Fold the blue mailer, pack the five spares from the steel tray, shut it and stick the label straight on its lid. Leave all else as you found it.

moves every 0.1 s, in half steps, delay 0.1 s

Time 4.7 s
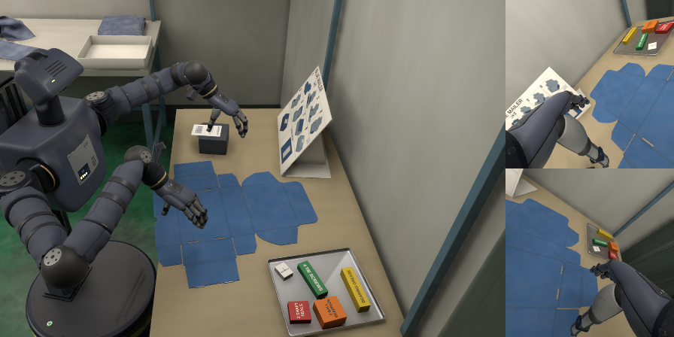C539 R460715457500600500598500481096t515488623i521606624m504606625r487607622l472604602e406687389 L486696539500600500402500519096t515512623i521394624m504394625r487393622l472396602e439683613

hold
R500496500 L500496500
R500486500e500486500 L500486500e500486500
R500472500e500472500 L500472500e500472500
R498460500e500460500 L498460500e500462500
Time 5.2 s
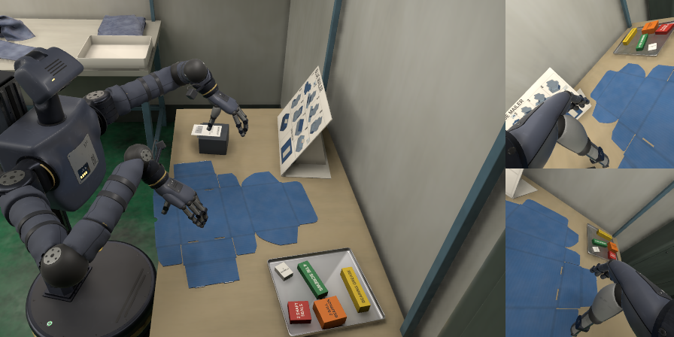C539 R460713457500600500598500481096t515488623i521606624m504606625r487607622l472604602e406686389 L486694539500600500402500519096t515512623i521394624m504394625r487393622l472396602e439682613

R498452500e500456500 L498452500e502456498
R500448500e500452502 L500448500e502452498
R500450500e500454502 L500450500e500452500
R500456500e500458500 L500456500e500456500
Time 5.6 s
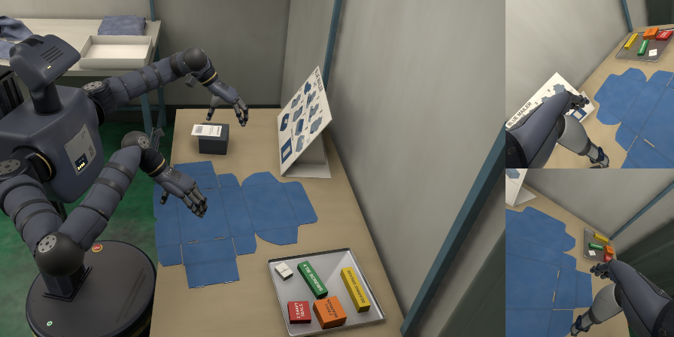C539 R460703457500600500598500481096t515488623i521606624m504606625r487607622l472604602e406677389 L486684539500600500402500519096t515512623i521394624m504394625r487393622l472396602e439673613

R500458500e500458500 L500458500e500458500
R500458500e500458500 L500458500e500460500
R500462500e500460500 L500462500e500462500
R500462500e500462500 L500462500e500462500
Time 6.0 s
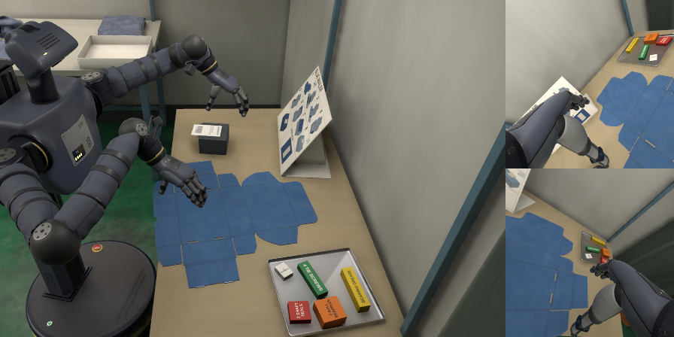C539 R460694458500600500598500481096t515488623i521606624m504606625r487607622l472604602e407668389 L486675539500600500402500519096t515512623i521394624m504394625r487393622l472396602e439663613

R500462500e500462500 L500462500e500462500
R500462500e500462500 L500462500e500462500
R500464500e500462500 L498462500e500462500
R500462500e500462500 L500460500e500460500
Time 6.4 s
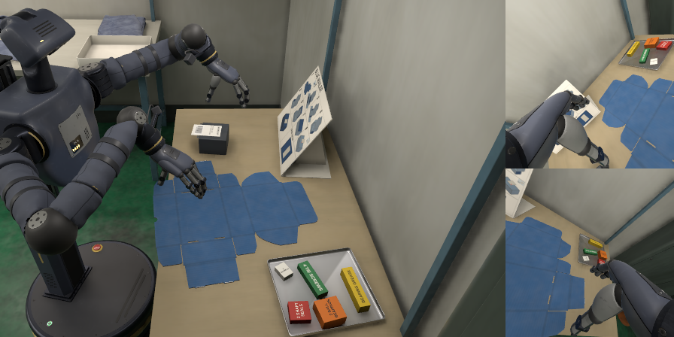C539 R460686458500600500598500481096t515488623i521606624m504606625r487607622l472604602e407660389 L486666539500600500402500519096t515512623i521394624m504394625r487393622l472396602e439655613

R498462500e500462500 L500462500e500460500
R498468500e500464498 L500470500e498464502
R500482500e498474498 L498482500e499476504
R500494500e500490498 Le498490502
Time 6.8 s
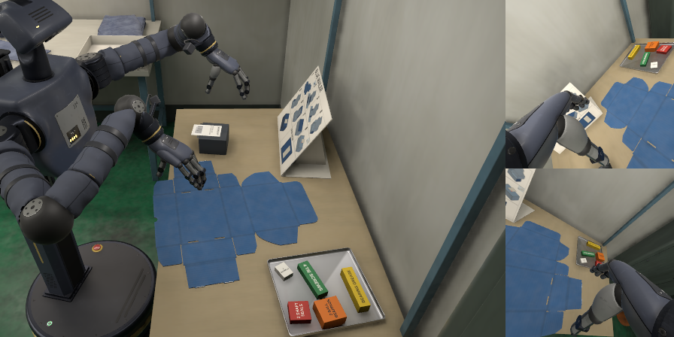C539 R460678458500600500598500481096t515488623i521606624m504606625r487607622l472604602e407651389 L486659539500600500402500519096t515512623i521394624m504394625r487393622l472396602e439647613

L500500500
hold
hold
hold
R495520477500492500500
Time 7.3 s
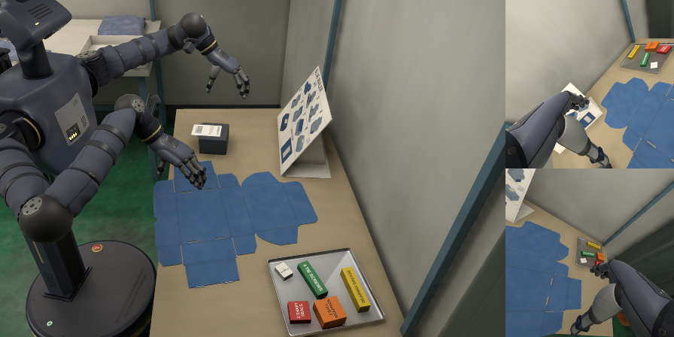C539 R460678458500600500598500481096t515488623i521606624m504606625r487607622l472604602e406650389 L486659539500600500402500519096t515512623i521394624m504394625r487393622l472396602e439646613

R490542453500482500500
R485564430500474500500
R483572420500470500500
R485564430500474500500
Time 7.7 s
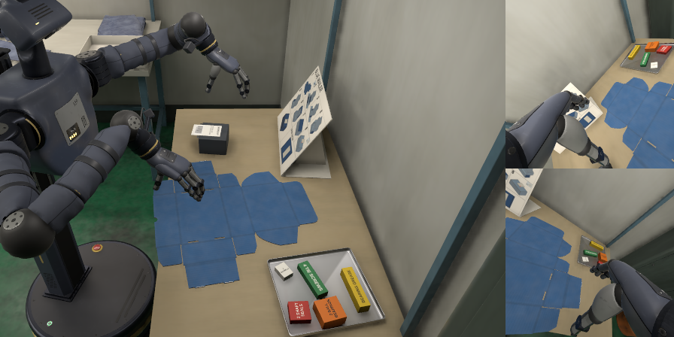C539 R459686449500600500600500493096t515488623i521606624m504606625r487607622l472604602e396656381 L486659539500600500402500519096t515512623i521394624m504394625r487393622l472396602e439646613

R490546451502482498500
R495524477500490498500
R498508492
hold
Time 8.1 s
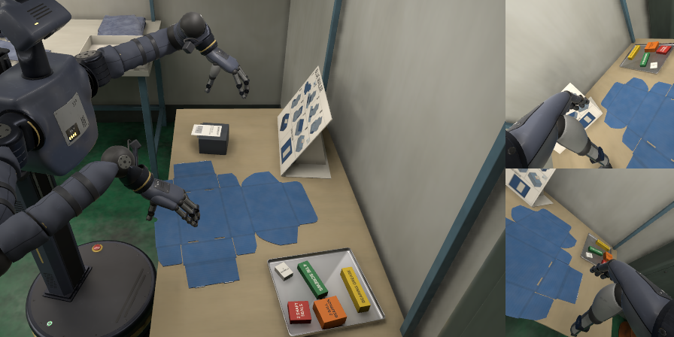C539 R456697438501600500600499507096t515488623i521606624m504606625r487607622l472604602e380661374 L486659539500600500402500519096t515512623i521394624m504394625r487393622l472396602e439646613

hold
B500500501
B500500511
B500500528
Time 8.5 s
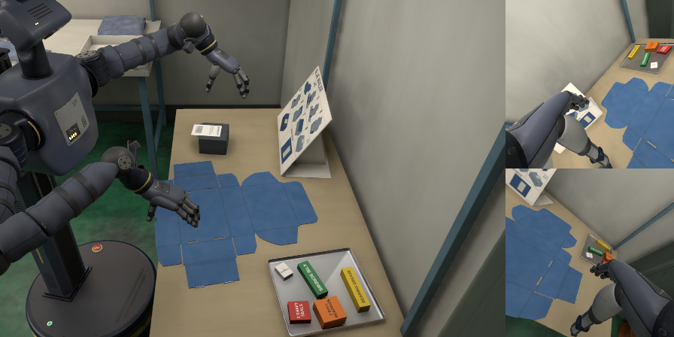C539 R456697438501600500600499508096t515488623i521606624m504606625r487607622l472604602e380661374 L486659539500600500402500519096t515512623i521394624m504394625r487393622l472396602e439646613

R501500504 L501500504 B500500546
B500500557
R501498506 L499500506 B500500559
B500500551
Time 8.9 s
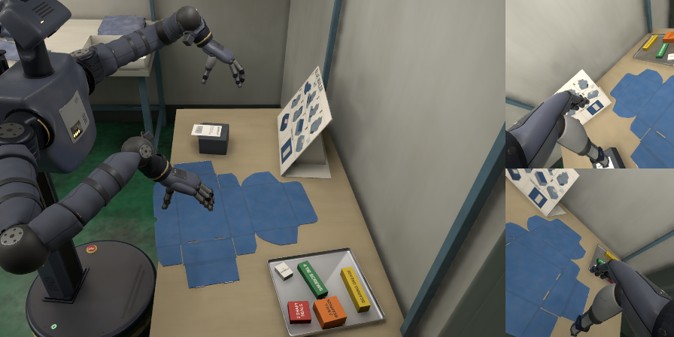C539 R465697454501600500598499521096t515488623i521606624m504606625r487607622l472604602e396661379 L481659558500600500400500505096t515512623i521394624m504394625r487393622l472396602e426646623

B500500536
B500500517
R500500494 L502500494
L502500494
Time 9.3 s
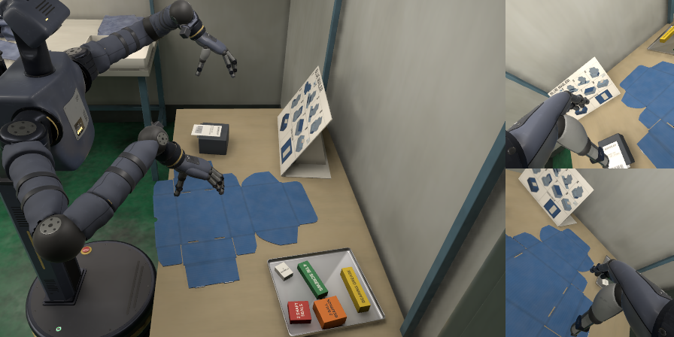C539 R470697465501600499595500530096t515488623i521606624m504606625r487607622l472604602e411661386 L475659571500600500400500496096t515512623i521394624m504394625r487393622l472396602e412646632

hold
hold
hold
hold
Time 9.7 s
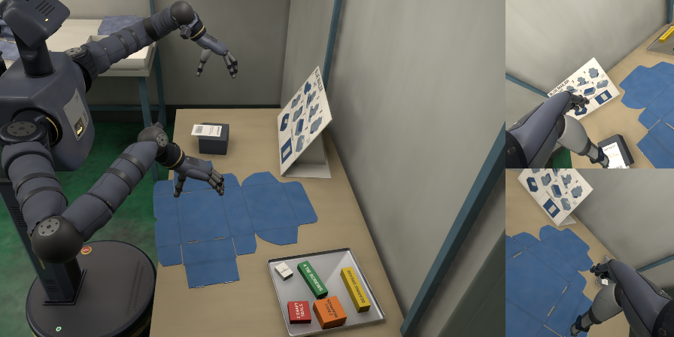C539 R470697465501600500595499530096t515488623i521606624m504606625r487607622l472604602e411661385 L476659570500600500400500496096t515512623i521394624m504394625r487393622l472396602e413646631

Li498500500m500512501r500507501l500501501
Li496500500m500543488r500533498l502518507
Li495500500m501558464r501561474l505549500
Lm502542455r502553453l507562474
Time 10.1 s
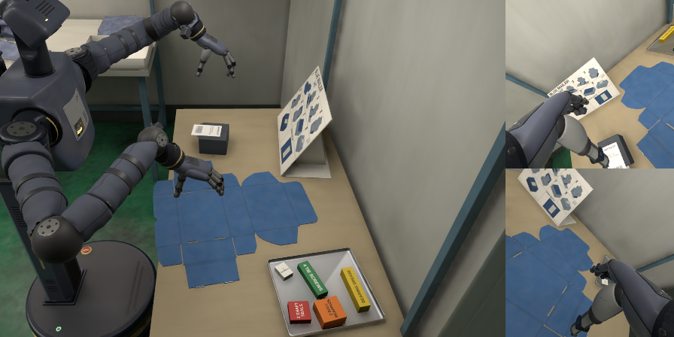C539 R470697464501600500596499530096t515488623i521606624m504606625r487607622l472604602e411661385 L476659570500600500400500496086t515512623i518395624m504427619r488418621l473408608e413646631

Li498500500m502518467r499527453l504541454
Lm501504487r501506475l501514462
Lm500502493l500500482
Lm500500495r501500498l501500497
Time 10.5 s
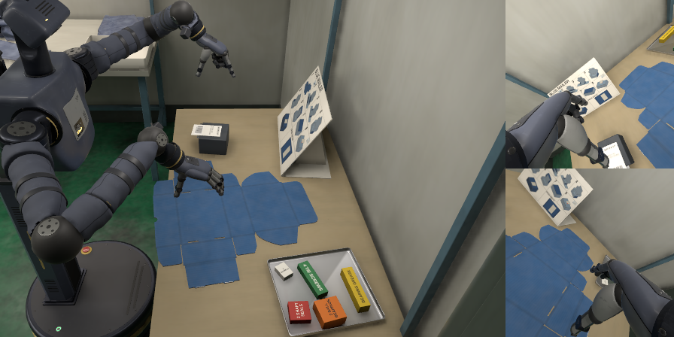C539 R470697465501600500596499530096t515488623i521606624m504606625r487607622l472604602e411661385 L476659570500600500400500496072t515512623i515395624m506457579r489460571l478462564e413646631

Rm500499500 Lm500500497r501500498l501500498
Ri498500500m500488501r500494501l500499500 Lr500500498l501500498
Ri496500500m500457488r500467498l502482507 Lr500500498l500499497
Ri495500500m501443464r502439474l505451500 Lr500500498
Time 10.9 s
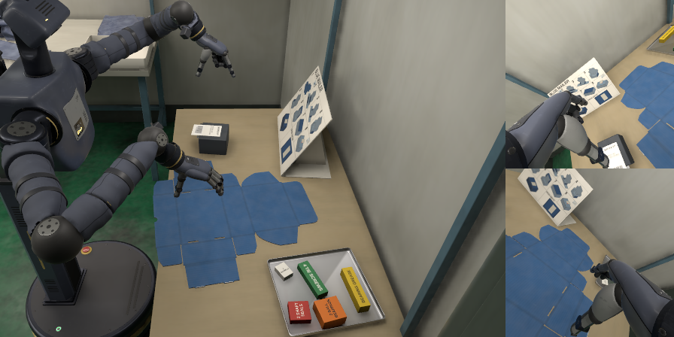C539 R470697465501600500596499530096t515488623i520606624m504597626r488602622l472602603e411661385 L476659570500600500400500496072t515512623i515394624m506457575r490460569l479462561e413646631

Rm502458455r502446453l507438474 Lr500500498
Ri498500500m502482467r504472453l505458452
Rm501496487r501494475l503486463
Rm500498493l500502483
